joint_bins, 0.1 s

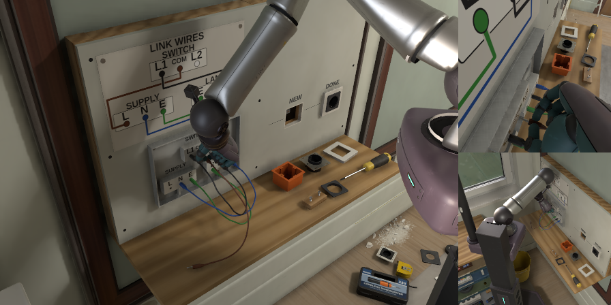R joints 35 68 41 95 89 -68 21, 553 -160 184, 50 -16 -85, -67 -70 -26, 0, tips 17 36 106, 19 55 108, 6 45 62, -10 43 55, -22 42 50. Torso joints 956. Base. Camera 381 665 802, 11 -81 -57, -99 -14 0

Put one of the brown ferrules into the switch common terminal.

129 128 129 126 131 127 123 0 128 129 128 128 127 127 128 128 128 128 128 128 128 128 128 128 128 128 128
